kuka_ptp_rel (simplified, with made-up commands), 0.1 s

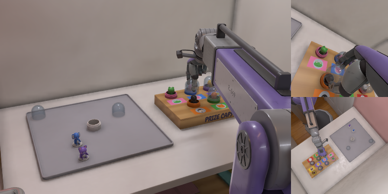R joints 57 89 126 0 -52 -1, 452 -595 128, 0 0 -100, 55 -84 0, 42, tips 16 15 122, 24 73 123, 6 72 123, -8 29 64, -17 31 57. Torso joints 641. Base. Camera 60 447 605, 44 -78 -43, -87 -49 0

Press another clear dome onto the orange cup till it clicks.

PTP_REL {A1 0.21, A2 -0.23, A3 0.4, A4 0.17, A5 0.23, A6 -0.28}
GRIP(27.6)
